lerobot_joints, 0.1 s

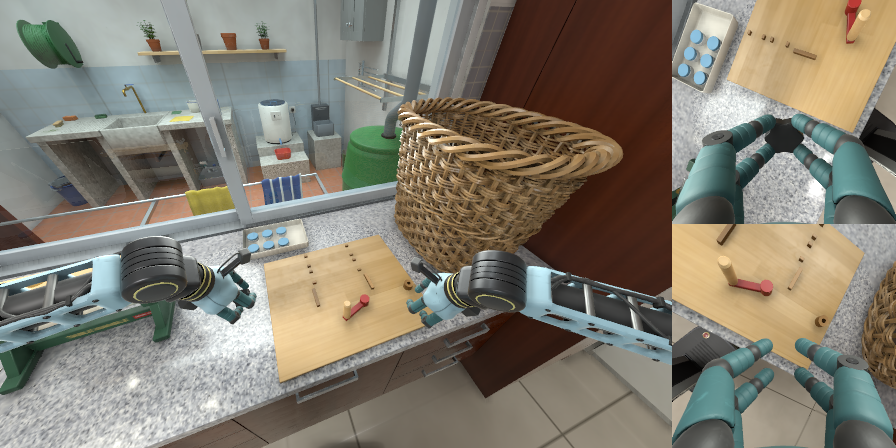R joints 66 75 -76 138 61 -70 106, 415 -206 161, 39 14 -91, 72 -66 21, 22, tips 18 -19 131, 19 19 131, -19 19 131, -19 -19 131. L joints 78 76 -82 139 69 -72 105, 415 201 192, 37 -15 -91, -74 -65 -19, 15, tips 20 15 129, 19 -16 130, -19 -17 131, -19 18 131. Torso joints 843. Base. Camera 139 -4 633, 76 -1 -65, -2 -100 0
{"right_j1.pos": 66.1, "right_j2.pos": 74.9, "right_j3.pos": -76.4, "right_j4.pos": 138.5, "right_j5.pos": 61.0, "right_j6.pos": -70.4, "right_j7.pos": 106.2, "right_grip.pos": 20, "right_thumb_x.pos": 18.3, "right_thumb_y.pos": -19.2, "right_thumb_z.pos": 131.3, "right_index_x.pos": 18.6, "right_index_y.pos": 19.2, "right_index_z.pos": 130.9, "right_middle_x.pos": -18.6, "right_middle_y.pos": 19.4, "right_middle_z.pos": 131.2, "right_ring_x.pos": -18.6, "right_ring_y.pos": -19.3, "right_ring_z.pos": 130.7, "left_j1.pos": 78.1, "left_j2.pos": 75.6, "left_j3.pos": -81.7, "left_j4.pos": 138.7, "left_j5.pos": 69.4, "left_j6.pos": -72.2, "left_j7.pos": 104.7, "left_grip.pos": 14, "left_thumb_x.pos": 19.8, "left_thumb_y.pos": 15.2, "left_thumb_z.pos": 129.5, "left_index_x.pos": 18.6, "left_index_y.pos": -16.3, "left_index_z.pos": 130.2, "left_middle_x.pos": -18.6, "left_middle_y.pos": -17.4, "left_middle_z.pos": 130.9, "left_ring_x.pos": -18.6, "left_ring_y.pos": 18.3, "left_ring_z.pos": 130.7, "t1.pos": 843.4, "forward.pos": 0.0, "left.pos": 0.0, "turn_left.pos": 0.0}

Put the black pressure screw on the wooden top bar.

{"right_j1.pos": 66.0, "right_j2.pos": 75.1, "right_j3.pos": -76.4, "right_j4.pos": 138.6, "right_j5.pos": 61.0, "right_j6.pos": -70.4, "right_j7.pos": 106.3, "right_grip.pos": 20, "right_thumb_x.pos": 18.3, "right_thumb_y.pos": -19.6, "right_thumb_z.pos": 131.3, "right_index_x.pos": 18.6, "right_index_y.pos": 19.0, "right_index_z.pos": 130.4, "right_middle_x.pos": -18.6, "right_middle_y.pos": 19.3, "right_middle_z.pos": 131.2, "right_ring_x.pos": -18.6, "right_ring_y.pos": -20.1, "right_ring_z.pos": 130.7, "left_j1.pos": 78.2, "left_j2.pos": 75.6, "left_j3.pos": -81.6, "left_j4.pos": 138.8, "left_j5.pos": 69.4, "left_j6.pos": -72.2, "left_j7.pos": 104.8, "left_grip.pos": 0, "left_thumb_x.pos": 18.0, "left_thumb_y.pos": -13.8, "left_thumb_z.pos": 113.4, "left_index_x.pos": 20.6, "left_index_y.pos": 26.7, "left_index_z.pos": 96.2, "left_middle_x.pos": -16.6, "left_middle_y.pos": 28.6, "left_middle_z.pos": 94.9, "left_ring_x.pos": -16.6, "left_ring_y.pos": -27.7, "left_ring_z.pos": 95.7, "t1.pos": 843.4, "forward.pos": -13.6, "left.pos": 56.2, "turn_left.pos": 3.4}
